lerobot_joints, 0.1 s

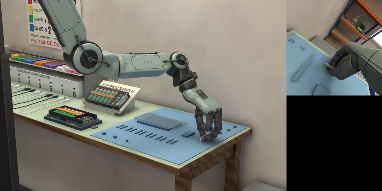R joints -44 17 69 -36 -74 75, 554 308 24, 0 0 -100, 91 -42 0, 11, tips 20 41 149, 31 71 150, 8 72 150, -13 48 80. Torso joints 800. Camera 739 -1201 596, -25 93 -28, 96 26 0
{"j1.pos": -44.0, "j2.pos": 16.9, "j3.pos": 69.4, "j4.pos": -35.7, "j5.pos": -74.4, "j6.pos": 75.2, "grip.pos": 10, "thumb_x.pos": 19.6, "thumb_y.pos": 41.2, "thumb_z.pos": 148.9, "index_x.pos": 30.7, "index_y.pos": 71.2, "index_z.pos": 150.1, "middle_x.pos": 8.3, "middle_y.pos": 71.7, "middle_z.pos": 149.6, "ring_x.pos": -13.5, "ring_y.pos": 48.4, "ring_z.pos": 80.0, "t1.pos": 800.2}

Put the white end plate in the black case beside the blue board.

{"j1.pos": -44.0, "j2.pos": 16.9, "j3.pos": 69.3, "j4.pos": -35.7, "j5.pos": -74.4, "j6.pos": 75.2, "grip.pos": 1, "thumb_x.pos": 19.6, "thumb_y.pos": 47.3, "thumb_z.pos": 148.9, "index_x.pos": 30.7, "index_y.pos": 65.6, "index_z.pos": 150.1, "middle_x.pos": 8.3, "middle_y.pos": 67.3, "middle_z.pos": 149.6, "ring_x.pos": -12.8, "ring_y.pos": 48.4, "ring_z.pos": 80.0, "t1.pos": 800.1}
